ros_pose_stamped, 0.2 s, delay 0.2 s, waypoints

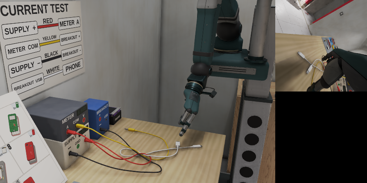R 179 467 886, 38 17 -91, -21 97 10, 67, tips 15 -9 123, 15 103 125, 6 44 74. Base. Camera 44 1336 1330, 31 -89 -33, -94 -33 0
pose: {position: {x: 0.1791, y: 0.4669, z: 0.8857}, orientation: {x: -0.095, y: 0.972, z: 0.070, w: 0.203}}
gripper: {position: 0.0672}
thumb: {thumb_x: 0.0151, thumb_y: -0.0090, thumb_z: 0.1233}
index: {index_x: 0.0152, index_y: 0.1026, index_z: 0.1247}
middle: {middle_x: 0.0060, middle_y: 0.0438, middle_z: 0.0743}
base: {forward: 0.0000, left: 0.0000, turn_left: 0.000}

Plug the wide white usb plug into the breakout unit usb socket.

pose: {position: {x: 0.1811, y: 0.4750, z: 0.8819}, orientation: {x: 0.072, y: 0.992, z: 0.076, w: 0.067}}
gripper: {position: 0.0455}
thumb: {thumb_x: 0.0151, thumb_y: 0.0050, thumb_z: 0.1254}
index: {index_x: 0.0153, index_y: 0.0915, index_z: 0.1270}
middle: {middle_x: 0.0060, middle_y: 0.0438, middle_z: 0.0732}
base: {forward: 0.0001, left: 0.0000, turn_left: 0.000}
